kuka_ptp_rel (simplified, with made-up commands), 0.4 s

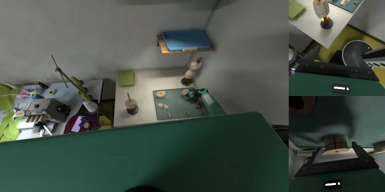R joints 17 31 -10 42 86 -42 -80, 613 -513 34, 59 33 -74, -49 87 0, 100. L joints -49 21 11 127 61 -56 101, 248 254 206, 39 -54 -74, -89 -42 -16, 110. Torso joints 901. Base. Camera 118 -26 916, 49 -5 -87, -12 -99 -1

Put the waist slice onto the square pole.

R: PTP_REL {A1 -0.06, A2 0.12, A3 0.09, A4 0.20, A5 0.11, A6 -0.29, A7 0.12}
R: GRIP(66.7)
